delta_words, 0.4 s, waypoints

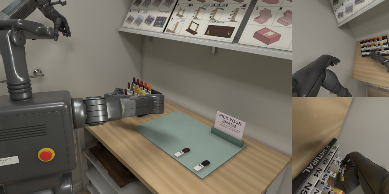R -112 546 1274, 75 25 61, -63 3 77, 10, tips 18 29 107, 18 63 108, 7 45 63, -10 42 56, -22 41 51. L -423 142 1095, 1 100 8, -20 8 -98, 96, tips 15 12 123, 21 -106 124, 4 -106 125, -13 -107 122, -28 -104 102. Base. Camera 650, 1 39 92, 100 -3 0

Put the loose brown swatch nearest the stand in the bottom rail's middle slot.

R right 12 down 9 away 30 tipaway 0 close 10t500506497i501492497m500500500r500500500l500500500 L right 0 tipaway 0 B500500500
